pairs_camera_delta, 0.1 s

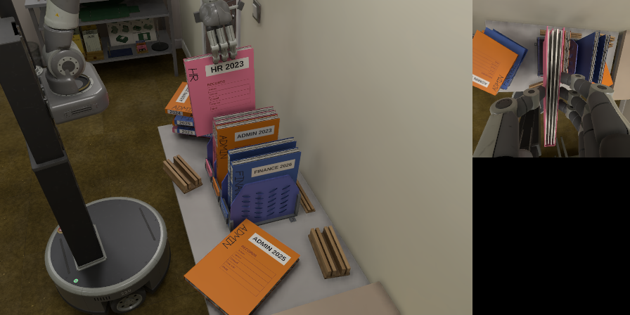R -49 -355 1334, 16 79 59, 28 54 -79, 19, tips 0 -21 175, 30 21 179, 0 21 179, -30 22 179. Base. Camera 1181, 1 -74 -67

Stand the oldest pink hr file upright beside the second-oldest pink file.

position x=-2 y=-2 z=-3 rotation rx=-0.1 ry=+0.0 rz=+0.0 grip=-15 thumb thumb_x=+0 thumb_y=+21 thumb_z=-9 index index_x=+0 index_y=-11 index_z=-4 middle middle_x=+0 middle_y=-12 middle_z=-4 ring ring_x=+0 ring_y=-11 ring_z=-4 | base forward=+0 left=+0 turn_left=+0.0
